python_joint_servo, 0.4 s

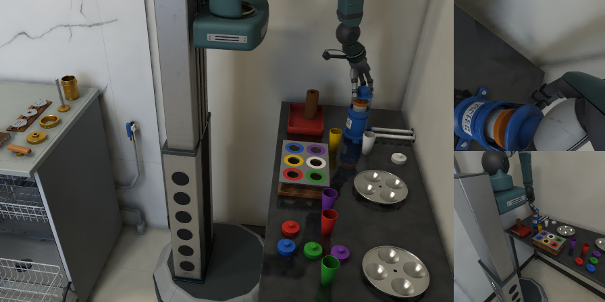R joints -21 57 118 -24 -48, 488 151 1025, 18 -41 -90, 49 83 -27, 92, tips 15 -6 124, 21 101 126, 4 101 125. Torso joints 964. Camera 242 -1271 1766, -13 80 -58, 99 16 0
arm.servo_j([-0.372, 1.003, 2.055, -0.411, -0.831])
arm.gripper.move(0.092)
arm.move_thumb(0.015, -0.006, 0.124)
arm.move_index(0.021, 0.101, 0.126)
arm.move_middle(0.004, 0.101, 0.125)
torso.move(0.964)

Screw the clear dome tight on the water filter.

arm.servo_j([-0.385, 1.060, 1.710, 0.322, -0.941])
arm.gripper.move(0.069)
arm.move_thumb(0.015, 0.006, 0.125)
arm.move_index(0.021, 0.088, 0.126)
arm.move_middle(0.004, 0.088, 0.125)
